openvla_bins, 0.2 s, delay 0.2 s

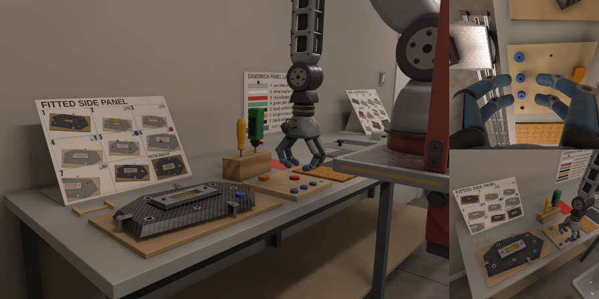R 211 54 1001, -1 98 19, -72 -14 68, 35, tips 19 -25 131, 18 25 131, -18 24 130, -18 -25 130. Camera 311, 0 -98 -18

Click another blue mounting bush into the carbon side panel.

142 139 141 128 127 126 71 128 128 128 128 128 128 128 128 128 128 128 128
